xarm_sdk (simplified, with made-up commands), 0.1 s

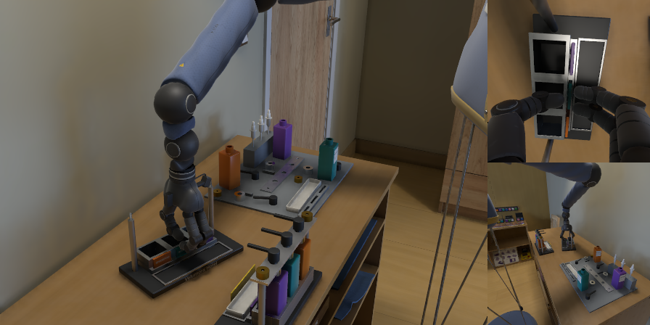R 786 -103 58, 2 -3 -100, -65 76 -3, 13, tips 0 -19 158, 15 17 160, -15 17 160. Base. Camera 705 1090 841, -5 -90 -43, -100 5 1
arm.set_servo_cartesian([785.7, -102.7, 58.0, -178.2, -0.3, -139.2])
arm.set_gripper_position(75)
arm.move_thumb(0.0, -18.8, 158.5)
arm.move_index(15.2, 17.2, 160.1)
arm.move_middle(-15.2, 17.2, 160.1)
base.move(0.0, 0.0, 0.0)

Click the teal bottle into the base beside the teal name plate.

arm.set_servo_cartesian([785.6, -101.9, 79.0, -179.2, -0.2, -139.2])
arm.set_gripper_position(74)
arm.move_index(15.2, 17.0, 160.1)
arm.move_middle(-15.2, 17.0, 160.1)
